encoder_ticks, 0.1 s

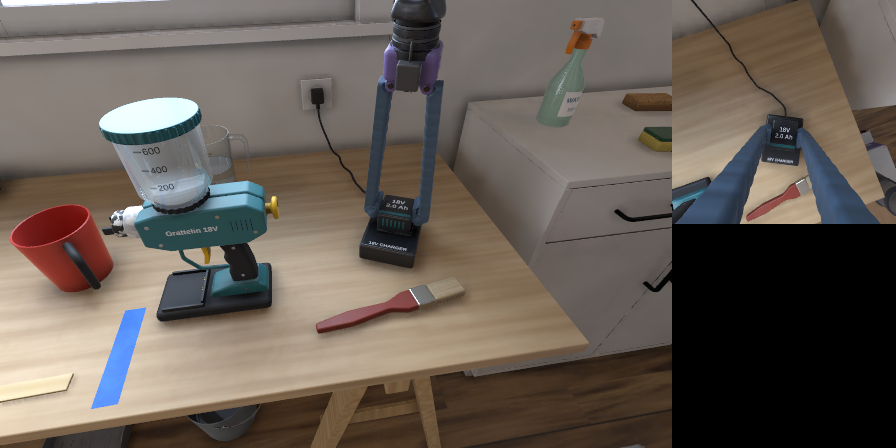R joints 51 43 108 -11 27 -106, 437 -558 81, -4 -9 -100, -90 44 0, 65. Torso joints 204. Camera 633 -23 500, -10 -76 -64, -99 15 -2
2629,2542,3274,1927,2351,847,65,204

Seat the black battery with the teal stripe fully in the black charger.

2629,2550,3272,1923,2347,851,55,204
